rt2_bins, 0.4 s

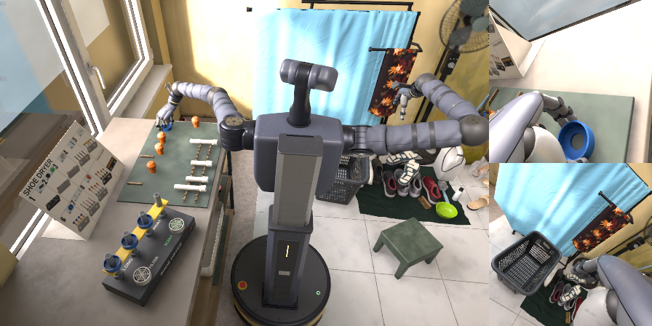R 411 -460 262, 0 0 -100, 100 0 0, 96, tips 15 -12 123, 21 106 124, 4 106 125, -13 107 122, -28 104 102. L 498 662 27, 0 0 -100, 71 -71 0, 48, tips 15 -16 124, 24 -78 125, 6 -79 125, -10 -40 61, -21 -39 55. Base. Camera -861 75 1113, 71 9 -70, 11 -99 -1

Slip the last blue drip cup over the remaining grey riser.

0 128 128 128 128 128 128 0 128 128 128 128 128 128 128 128 128 128 128 128 128 128 128 126 128 150 128 128 130 168 128 128 128 128 128 128 128 128 129 128 127 126 128 127 126 128 128 128
